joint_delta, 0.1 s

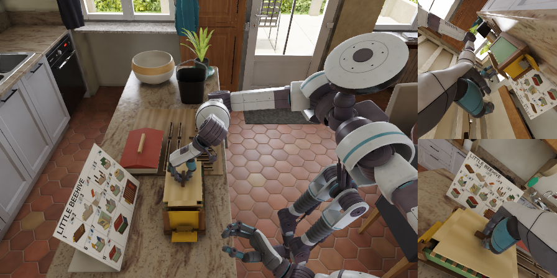R joints 91 22 -66 108 42 -105 75, 703 49 1152, 0 0 -100, 99 -12 0, 9, tips 21 42 153, 30 71 155, 6 73 154. L joints 69 94 -85 126 -121 -42 96, 576 343 1152, 96 -13 24, 15 99 -7, 26, tips 21 -35 153, 29 -81 154, 6 -81 155. Torso joints 520. Base. Camera 712 767 1986, -12 -74 -66, -99 14 2

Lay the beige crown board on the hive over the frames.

R495489493498491500510491t502514496i500490496m500496498 L500500500501500501499501t500501501i500501500m500500500 B500500500
